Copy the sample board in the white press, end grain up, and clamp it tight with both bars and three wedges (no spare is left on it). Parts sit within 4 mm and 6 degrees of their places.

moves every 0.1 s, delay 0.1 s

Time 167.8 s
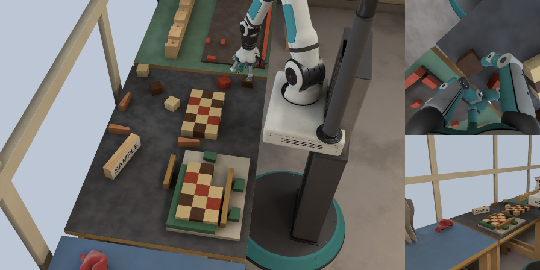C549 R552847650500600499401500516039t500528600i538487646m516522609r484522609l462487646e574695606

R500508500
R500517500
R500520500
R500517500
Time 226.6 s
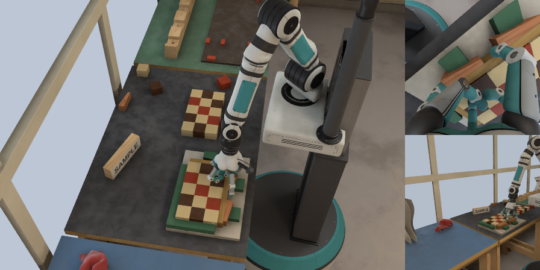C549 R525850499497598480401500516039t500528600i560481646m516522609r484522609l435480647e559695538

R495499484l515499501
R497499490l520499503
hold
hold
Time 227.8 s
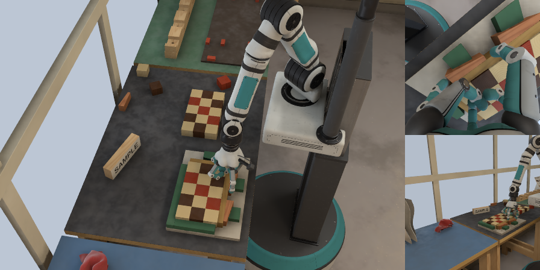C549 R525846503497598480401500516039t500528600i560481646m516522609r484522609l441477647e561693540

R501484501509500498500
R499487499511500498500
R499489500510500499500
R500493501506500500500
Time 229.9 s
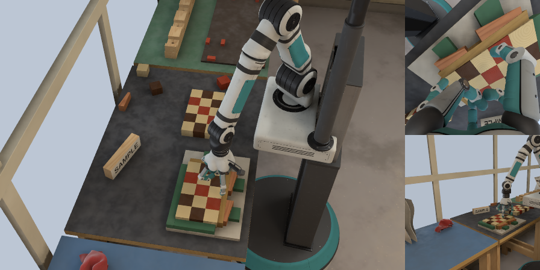C549 R517839496499600496401500516039t500528600i560481646m516522609r484522609l443477647e559690535

R492500511
R481500522
R470501534
R464501543501501500500
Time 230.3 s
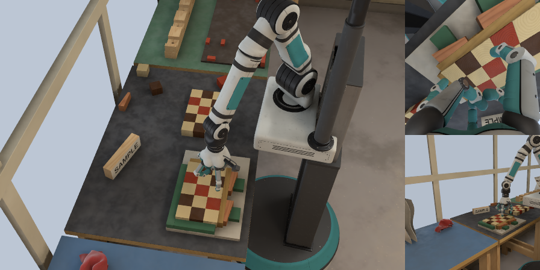C549 R511839502499600496401500516039t500528600i560481646m516522609r484522609l443477647e557690537

R460501547
R459501547
R460502547501501500500
R460501547
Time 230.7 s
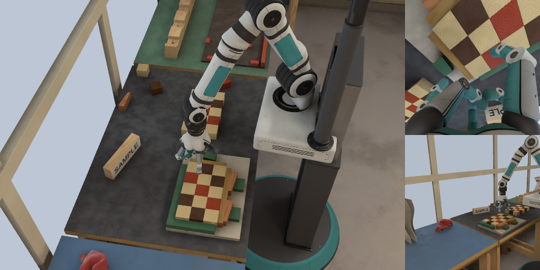C549 R494840523500600496401500517039t500528600i560481646m516522609r484522609l443477647e549692544

R459501547
R459501548
R460501548502501501500
R460501547
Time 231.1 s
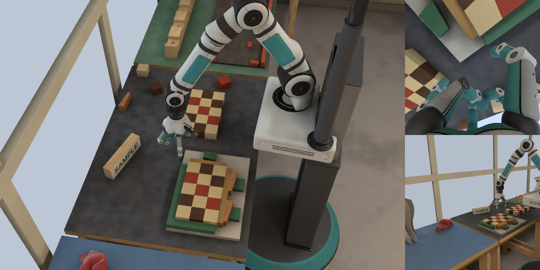C549 R476841543500600496402501518039t500528600i560481646m516522609r484522609l443477647e539697552

R460501546
R459501547
R459501547501501500500
R460501547
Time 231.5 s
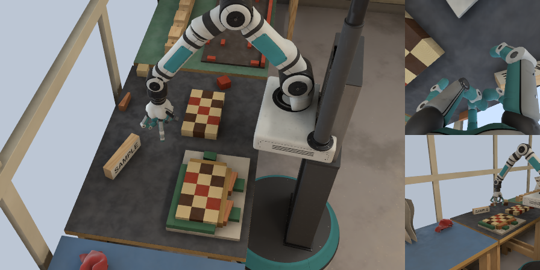C549 R458842564500600497402500518039t500528600i560481646m516522609r484522609l443477647e529704560

R460501547501501501500
R460500547
R461501546501501501500
R461501546
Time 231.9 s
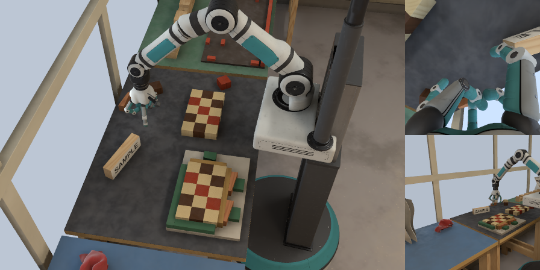C549 R442842582500600498402500520039t500528600i560481646m516522609r484522609l443477647e519714570

R460501547
R461501546501501501500
R466502541
R470501536
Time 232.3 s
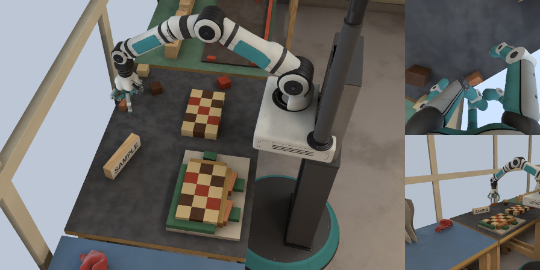C549 R422843605500600499402500521039t500528600i560481646m516522609r484522609l443477647e510730579

R474503530501500501500
R480507523
R487509515
R495504507
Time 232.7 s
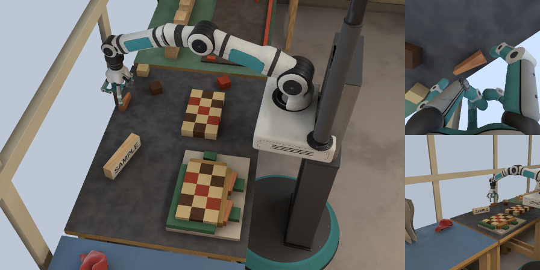C549 R412846617500600499402500521039t500528600i560481646m516522609r484522609l443477647e505750586

R500500502
hold
hold
hold
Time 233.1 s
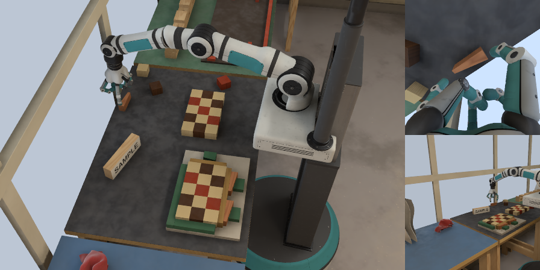C549 R411847618500600499402500521039t500528600i560481646m516522609r484522609l443477647e504753586

hold
R502498500
hold
R502499500
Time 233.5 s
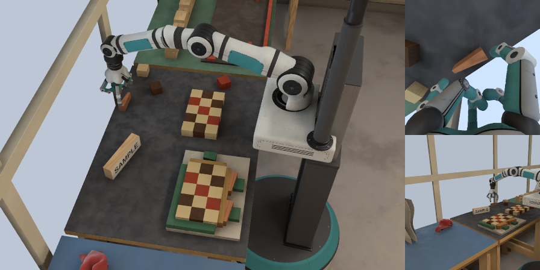C549 R411847618499600500402499521039t500528600i560481646m516522609r484522609l443477647e504753586

hold
hold
Ri502499500l503503500
Rl498503500
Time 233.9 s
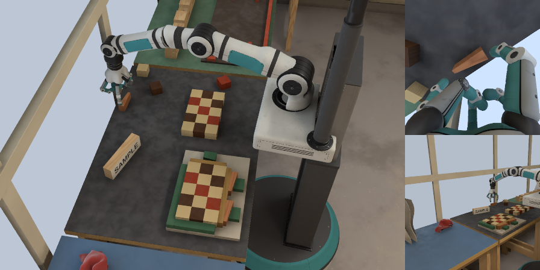C549 R411847618499600500402499521039t500528600i560481646m516522609r484522609l443477647e504753586

Rl496503500
Rl494501500
hold
hold
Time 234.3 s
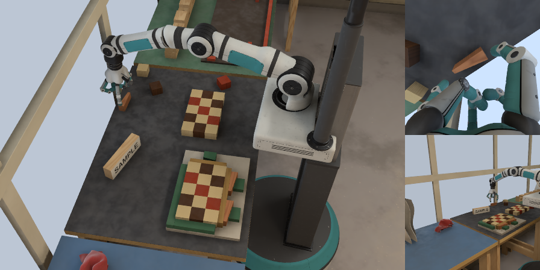C549 R411847618499600500402500521039t500528600i562480646m516522609r484522609l440480647e504753586

hold
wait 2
R502509501
R503518502
R502521502500501499500
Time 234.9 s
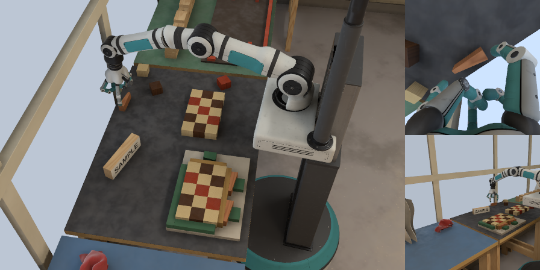C549 R411848618499600500402499521039t500528600i562480646m516522609r484522609l438480647e504754587

R501517501
R502510500
hold
hold
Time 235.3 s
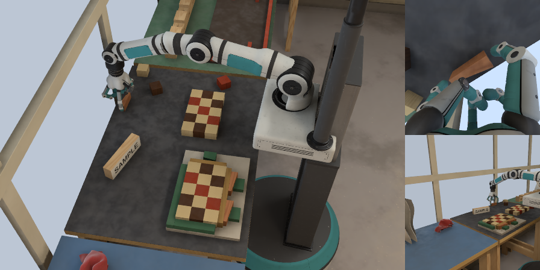C549 R412856618501600500402501522039t500528600i562480646m516522609r484522609l438480647e503760587

hold
Ri489504500l511504500
Ri488504500l513504500
R501499500i489504500l512504500
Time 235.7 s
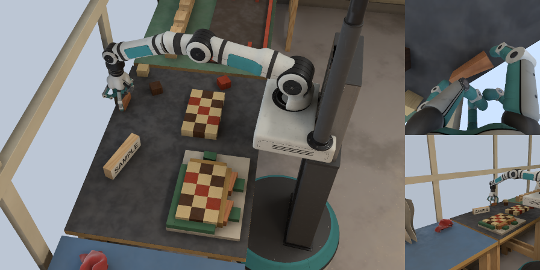C549 R412856618500600500402500522039t500528600i557482646m516522609r484522609l443481647e503759587

Ri491503500l510503500
Ri491502501l510503500
Rl511503499
hold
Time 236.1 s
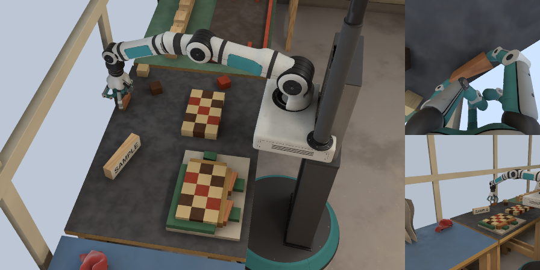C549 R412856618500600500402500522039t500528600i552484647m516522609r484522609l450484647e503760587

hold
Ri491502499l509501499
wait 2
R501485500
R502471500
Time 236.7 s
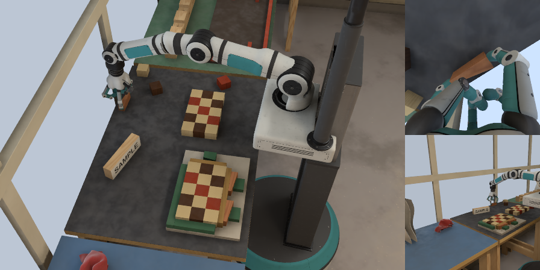C549 R412856618500600499402500522039t500528600i552485648m516522609r484522609l450485647e503760587

R505464497501501501500
R510468493500504500500
R517478484500509500500
R525489476500513500500
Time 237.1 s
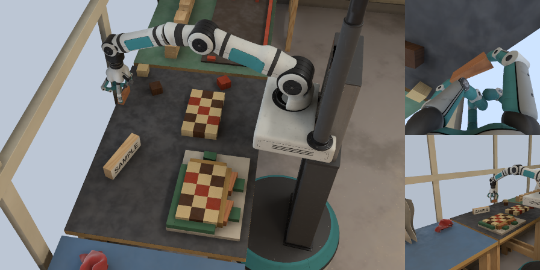C549 R413843617500600500403500525039t500528600i552485648m516522609r484522609l450485647e505747586

R531493471500515500500
R537495465500518500500
R543497460499521500500
R546497457499523499500
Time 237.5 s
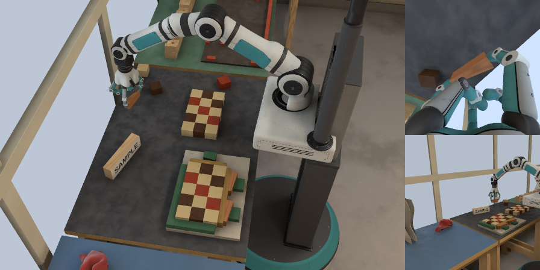C549 R426840604499600500411499546039t500528600i552485648m516522609r484522609l450485647e512727579

R547497456499524499500
R547497456500524499500
R548497456500524499500
R547497456499524500500
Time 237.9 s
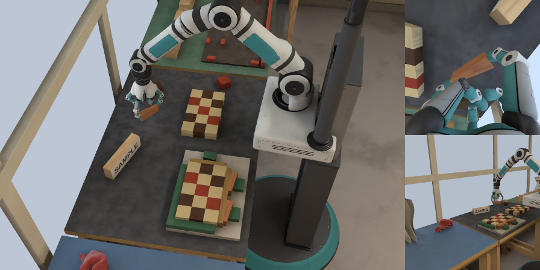C549 R443839587499600500430499571039t500528600i552485648m516522609r484522609l450485647e523710570

R547497456499524500500
R547497456499524499500
R547497456499524499500
R547497457499524500500
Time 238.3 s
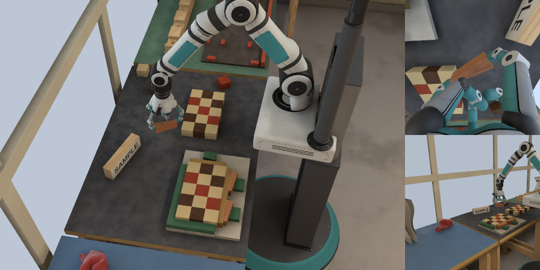C549 R466838564499600500465499593039t500528600i552485648m516522609r484522609l450485647e535699561

R547497457499524500500
R546498457499524499500
R543500460499522499500
R532506471499516500500
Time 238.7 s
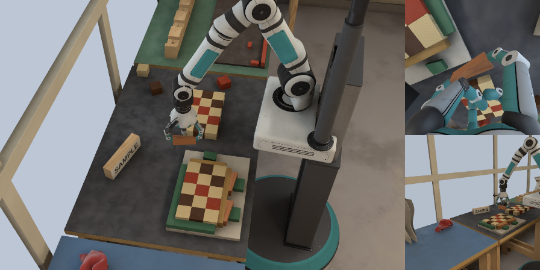C549 R486837545499600500500500600039t500528600i552485648m516522609r484522609l450485647e547692553

R519511483499510500500
R508508493499505499500
hold
hold
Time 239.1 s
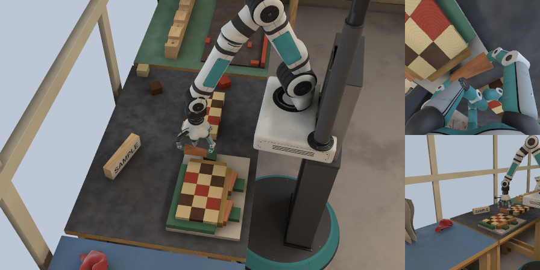C549 R496840536499600500517500598039t500528600i552485648m516522609r484522609l450485647e549692549

hold
R501513500
R500526500
R500525501
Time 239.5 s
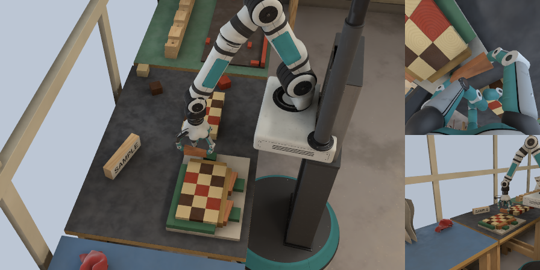C549 R495841536499600499518501598039t500528600i552485648m516522609r484522609l450485647e547693548

R501517501
R501508501
hold
R501499501500500501500
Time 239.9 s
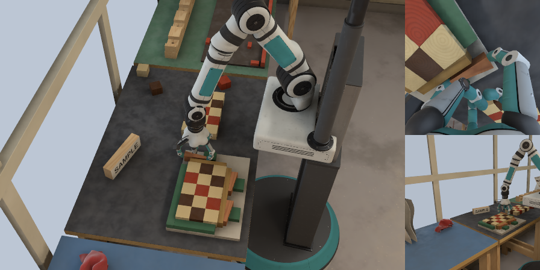C549 R495851536500600499518501598039t500528600i552485648m516522609r484522609l450485647e539697547

hold
hold
Ri509497500l489497500
Ri513496500l487496500
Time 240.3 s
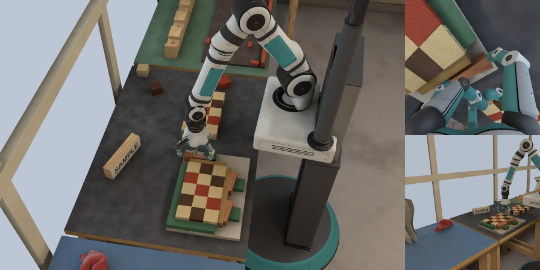C549 R495851536499600500518501598039t500528600i552485648m516522609r484522609l450485647e539697547

Ri513496500l487496500
Ri507497499l492497499
Ri500499499l499499499
Ri497500499l502500499
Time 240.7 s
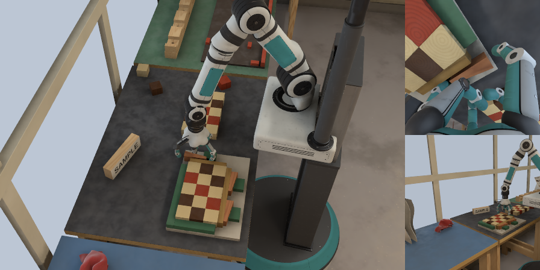C549 R495851536499600500518501598039t500528600i564481648m516522609r484522609l437481647e539697547

Ri497500500l504500499
Ri498500500l503500500
Rl501500500
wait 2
R507496502499500494500
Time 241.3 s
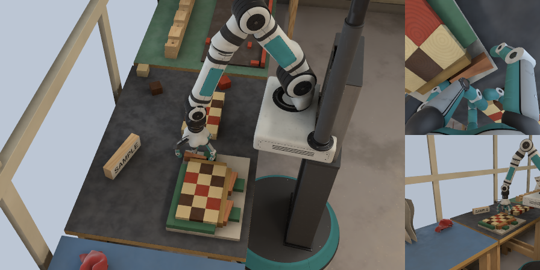C549 R495851536499600500518501598039t500528600i561481647m516522609r484522609l440481646e539697547

R513494503499500488500
R520494501498500487500
R526496498498500488500l500499500
R528499496499500492500
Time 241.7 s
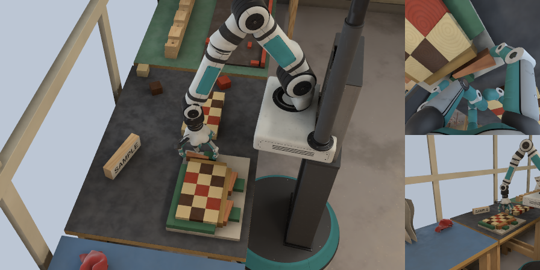C549 R500850536513599498518500598039t500528600i561481647m516522609r484522609l440481646e539697548

R527502495499500496500
R525501495
R521500495
R514499497i496499500
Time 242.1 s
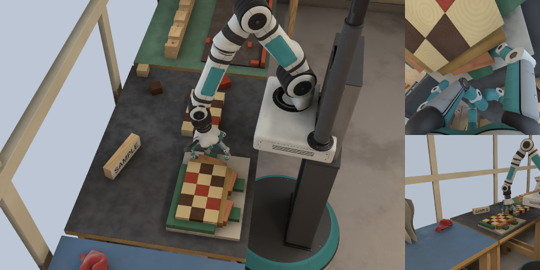C549 R511850534520598496518500598039t500528600i561481647m516522609r484522609l440480646e541696547

Ri485497501
Ri484495501
hold
R503500501
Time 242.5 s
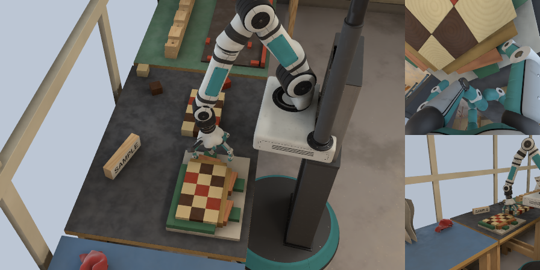C549 R514850533519598496519500598039t500528600i572481645m516522609r484522609l440480646e543695546

R495500503
R487499504
R486492504i487498501
R489483504500499501500i491498500
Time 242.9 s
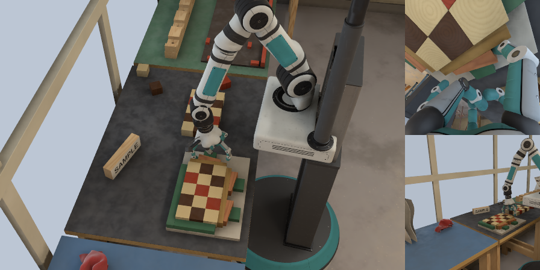C549 R511850534520598496518500598039t500528600i562478646m516522609r484522609l440480646e541696547

R495474502501499508500i494498500
R500466501502500514500
R503457500502500513500
R503453501502500509500
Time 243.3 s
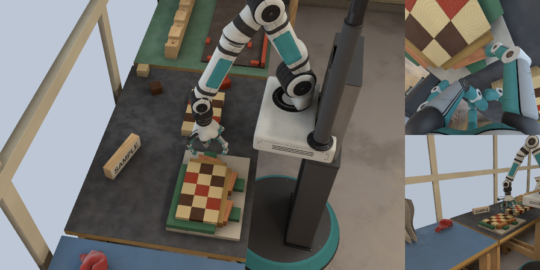C549 R508839534510600498518500598039t500528600i553475647m516522609r484522609l440480646e554690549

R502460501501500505500
R501471501501500502500
R500485501
R500495500500500500500
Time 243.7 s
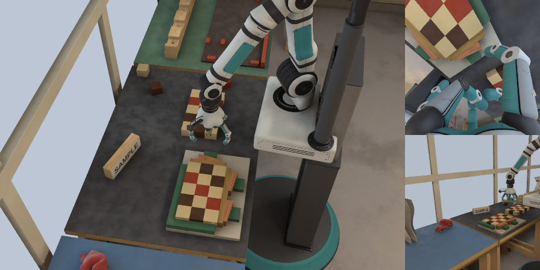C549 R509822534500600500518500598039t500528600i553475647m516522609r484522609l440480646e574684554

hold
hold
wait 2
R500500501
R500500502
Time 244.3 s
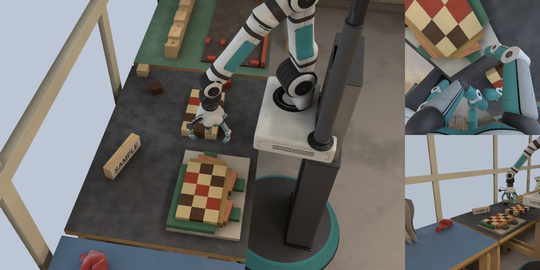C549 R508821534500600500518500598039t500528600i553475647m516522609r484522609l440480646e575684555

hold
hold
hold
hold
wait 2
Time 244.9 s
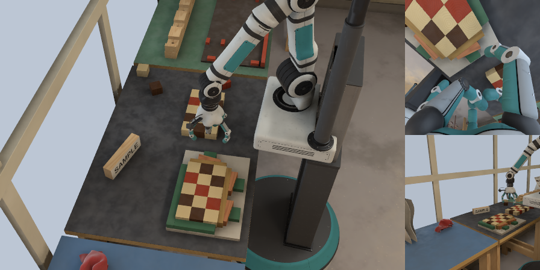C549 R508821535500600500518500598039t500528600i553475647m516522609r484522609l440480646e575684555

hold
hold
hold
hold
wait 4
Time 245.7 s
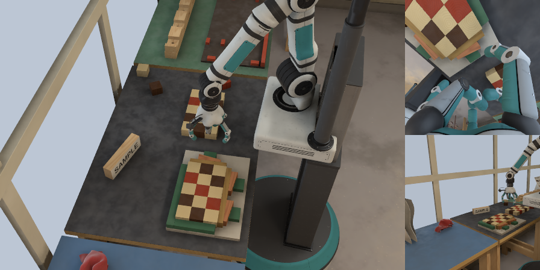C549 R508821535500600500518500598039t500528600i553475647m516522609r484522609l440480646e575684555

hold
hold
hold
hold
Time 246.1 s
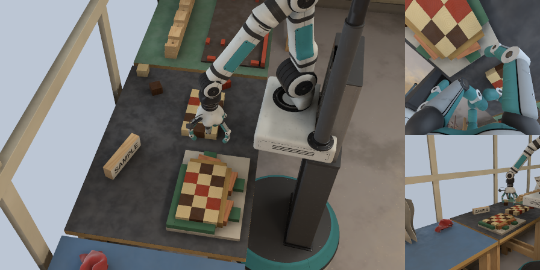C549 R508821535500600500518500598039t500528600i553475647m516522609r484522609l440480646e575684555

done
